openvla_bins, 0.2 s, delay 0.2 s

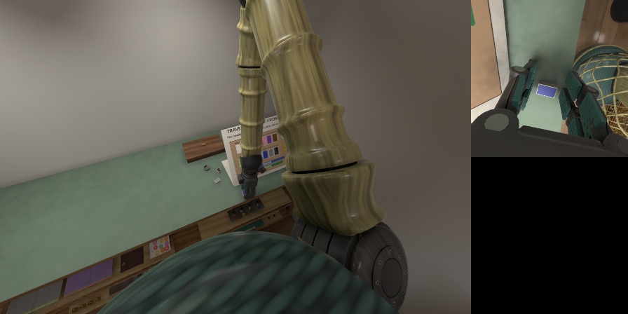R 61 167 798, 0 68 74, 20 72 -66, 44. Base. Head -33 48. Camera 727, 0 -67 -74

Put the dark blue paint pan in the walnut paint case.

128 128 128 128 128 128 50 128 128 128 128 128
